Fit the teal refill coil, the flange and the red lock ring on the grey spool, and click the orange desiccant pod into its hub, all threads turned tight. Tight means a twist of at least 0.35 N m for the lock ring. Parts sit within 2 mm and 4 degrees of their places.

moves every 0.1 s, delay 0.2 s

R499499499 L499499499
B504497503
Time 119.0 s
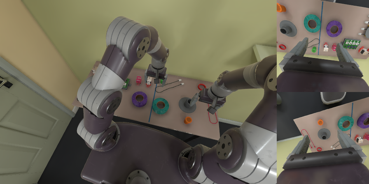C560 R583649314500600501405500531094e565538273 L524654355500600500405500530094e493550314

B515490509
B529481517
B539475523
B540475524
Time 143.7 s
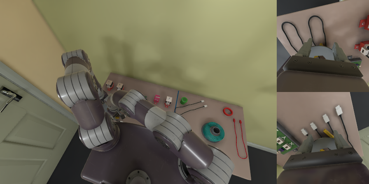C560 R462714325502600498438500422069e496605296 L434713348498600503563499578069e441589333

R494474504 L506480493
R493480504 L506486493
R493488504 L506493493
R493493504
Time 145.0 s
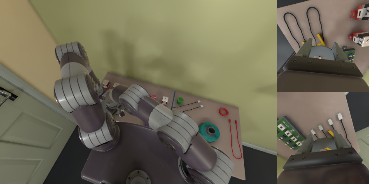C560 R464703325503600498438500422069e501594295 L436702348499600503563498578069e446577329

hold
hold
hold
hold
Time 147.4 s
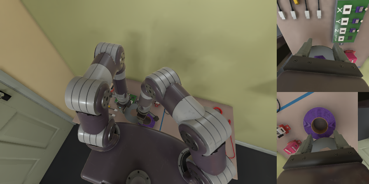C560 R511703315502600497453498412070e518579301 L479703332500600502548498588070e476576327

R551497497503495502500 L565494485499495497500
R551497496503495502500 L565496483499495497500
R551498497503495502500 L565496484499495497500
R552499496503495501500 L566496484499495497500
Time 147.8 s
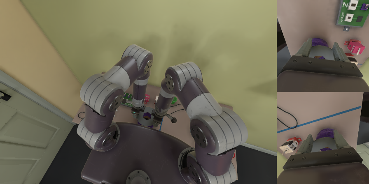C560 R534703311501600497461498408070e533576304 L501703325497600502539500592070e499576323

R552499496503495501500e547502474 L567496484499495496500
R552499494503496501500e544503473 L568496483500495496500e528501470
R552499493502496501500 L568495483500496497500
R552499494502496501500e542502486 L569495484500496498500e493514455
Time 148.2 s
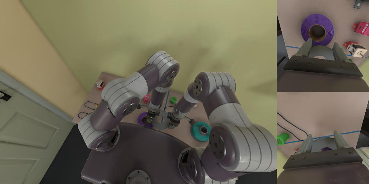C560 R558703307501600498470499405070e554577297 L523704318497600501530500595070e519577315

R553500493501496501500 L571498484499495499500
R554500493502496500500 L572495484502495501500
R552497490502496500500 L571491481503495498500
R549500488500496501500 L569497479500495495500
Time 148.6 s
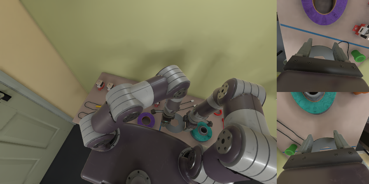C560 R582703304500600499478499402069e572578290 L546704312496600500522501598069e526581304

R549501489500496501500 L568497481499495494500
R548501490500496501500 L568496481499496494500
R547501489500496502500 L566496481499496494500
R541503489500497502500 L561499482499496494500
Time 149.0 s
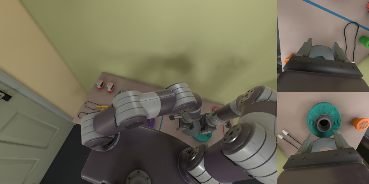C559 R606703300502600500487501401069e587580284 L569704305494600502514499599069e532590294

R534507489500497502500 L554502484499497494500
R518511492 L538506488499498494500
R503513495 L524507494
R494509498 L514503497
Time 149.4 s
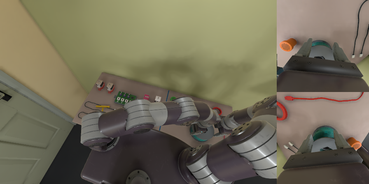C559 R626705296502600501494501400069e598584279 L589706299494600501507499600069e538603289

Re503504501 Le494513498
R490501498500501503500 L510495497
hold
hold
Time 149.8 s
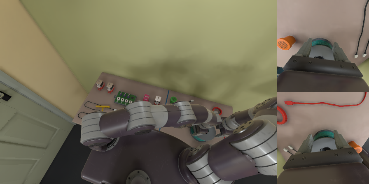C560 R628707296503600500494501400069e601586279 L591708298495600501506499600069e538609288

hold
hold
hold
R489502498500502503500 L509493499500502496500
R488503498500503503500 L509492499
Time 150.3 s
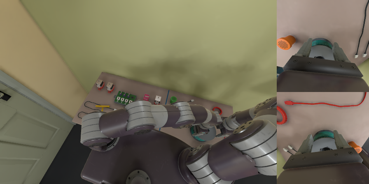C559 R628706296503600500494501400069e601586279 L591707298495600501506499600069e537610288

R488503497 L509492499500503496500e503493500
R488503497499503503500 L509492499e502493501
L509493499e501496500
Le500499500
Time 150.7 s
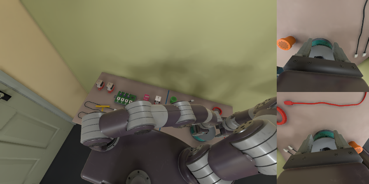C559 R628708296503600501493501400070e602587279 L591707298495600501507499600069e538610288

R489501498
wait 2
R489506498500502503500 L510499498500502495500
R489510498 L510504498
R489511498 L510505498
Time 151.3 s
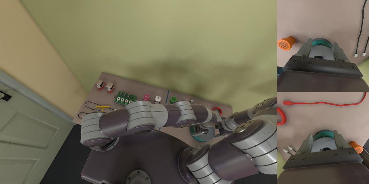C559 R627708296503600500492501400070e602587280 L590707299495600501508499600069e538609288

R490510498 L510504498
R489508498 L510502498
R489505498 L510499498
R489503498 L509497497
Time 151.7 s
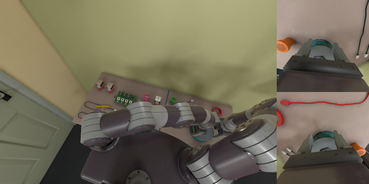C559 R627712296503600501492501400070e603590280 L590711299496600501508499600069e538612288

hold
hold
R489502498500500503500 L509497496499500496500
hold
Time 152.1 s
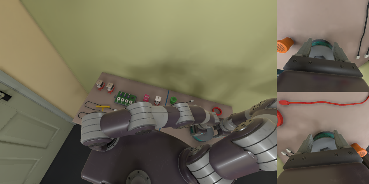C559 R628713296503600501492501400070e603591280 L591712299496600501508499600070e538613288

R489502496500502503500 L510496497500502497500
R490501495500505503500 L511495498500505496500
R489501496500503503500 L509494498500503496500
R488501499500500503500 L508494497499500496500
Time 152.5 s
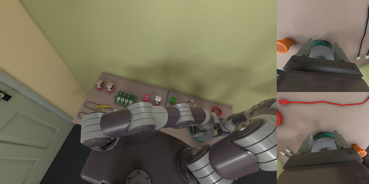C560 R628713296503600501493501400070e603591280 L591712298495600501507499600070e538614288

hold
L510495498
R490502498 L510497499
R489503498500502504500 L510498498
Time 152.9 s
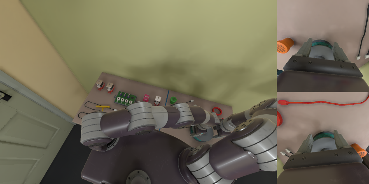C559 R627713295503600501492501400070e603591280 L590712298495600501508499600070e538614288

R489503498
hold
hold
R494502498500502503516 L505496498500501496516
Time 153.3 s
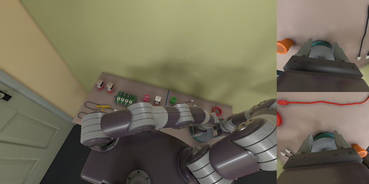C559 R628714296502600501492501400070e603592280 L591713299495600501508499600070e538615288

R499500497 L500494499
R504491497500501502500 L494488500499501497500
R508479499 L490481500499501498500
R505469499 L492469500
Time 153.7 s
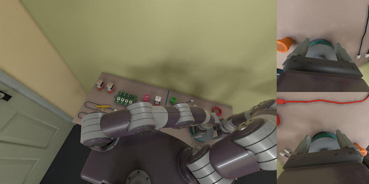C559 R627714295500600500491500400086e604593280 L591712298498600501508499600086e538613288

R502463499 L494464500500500499500
R501468499 L496469499499500499500
R500479499 L498479499
R500490499 L499490500
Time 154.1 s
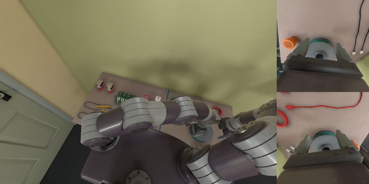C559 R630703295500600500491500400086e603584278 L588701299500600501509499600086e536599288

hold
hold
hold
hold
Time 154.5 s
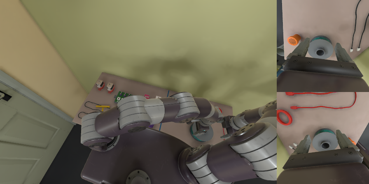C559 R630698295500600500490500400086e601579276 L588696299501600500509500600086e535595289

hold
R498499500 L498499499
R497499500 L497499499
hold
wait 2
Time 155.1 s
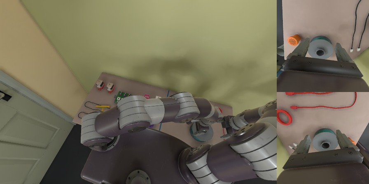C559 R630698295500600500490500400086e601579277 L588696299501600500509500600086e535595288

B501499500
B504491500
B510479500
B515470500
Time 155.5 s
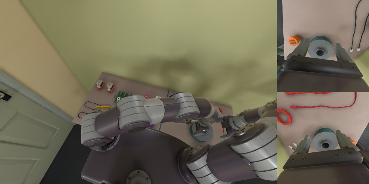C559 R630698295500600500490500400086e601579277 L588696299501600500509500600086e535595289

B515471500
B510481500
hold
L491496499
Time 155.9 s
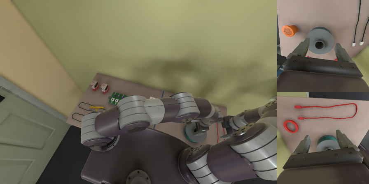C560 R629698295499600500490500400086e598579276 L587696298500600500509500600086e532595288

hold
hold
hold
hold
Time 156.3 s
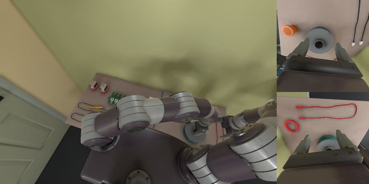C559 R630697295500600500491500400086e602579277 L588695299501600500509500600086e536594289

hold
hold
hold
hold
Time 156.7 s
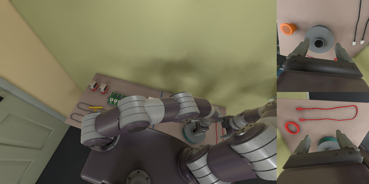C560 R629698295499600500490500400086e600579276 L587696299500600500509500600086e534595288

R502499508500498500500 L494500501
R504499518500495500500 L486500503
R506499532500491500500 L474500507
R508498544500489500500 L464500509
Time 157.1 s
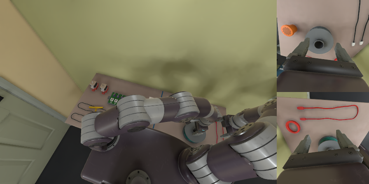C559 R631698297500600500492500400086e601579278 L586696299500600500509500600086e534594289

R510498550500487500500 L460500510
R511499551501486499500 L462501510
R510506549501487499500 L470501508
R510515546501488500500 L479500505
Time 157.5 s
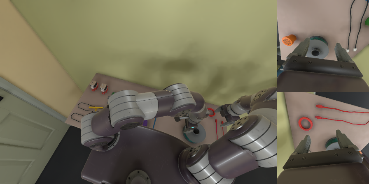C560 R635697315499600499509499400086e602584286 L572697303501600500509500600086e529587291

R507527533501491500500 L490499502
R504535521501494499500
R501532510 L499499499
R499523503
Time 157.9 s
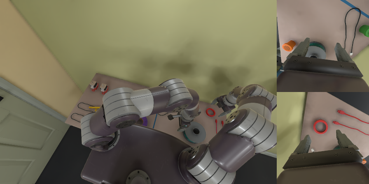C560 R638704331499600499523499403086e603598296 L565697305501600500509500600086e526583293

R499512499
R499504498501500500500
hold
hold
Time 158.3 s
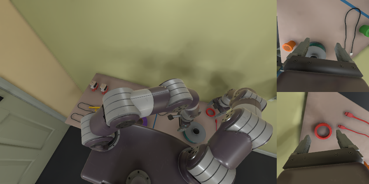C560 R638715333500600500526500403086e604608298 L565697305501600500509500600086e526583293

hold
hold
R498504500
R499511499
R499516499
